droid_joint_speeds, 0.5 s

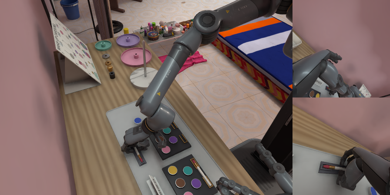R joints 72 32 -97 44 -120 45 -102, 708 -191 788, -1 -1 -100, 89 -46 0, 6, tips 17 31 107, 25 62 108, 6 44 75, -13 40 67. L joints 5 35 -6 101 -75 33 -148, 583 138 1108, 18 -98 7, -97 -17 16, 96, tips 17 13 122, 29 -106 123, 6 -107 125, -18 -107 121. Torso joints 698. Camera 850 243 1544, -29 -64 -71, -89 46 -4

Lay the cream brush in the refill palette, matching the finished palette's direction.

[0.01, 0.02, 0.00, 0.03, 0.00, 0.01, 0.01, 1.00, 0.000, 0.011, 0.000, -0.002, -0.014, 0.001, 0.000, 0.000, 0.000, 0.000, 0.000, 0.000, 0.00, 0.00, 0.00, 0.01, 0.00, 0.00, 0.00, 0.00, 0.000, 0.000, 0.000, 0.000, 0.000, 0.000, 0.000, 0.000, 0.000, 0.000, 0.000, 0.000, 0.000]
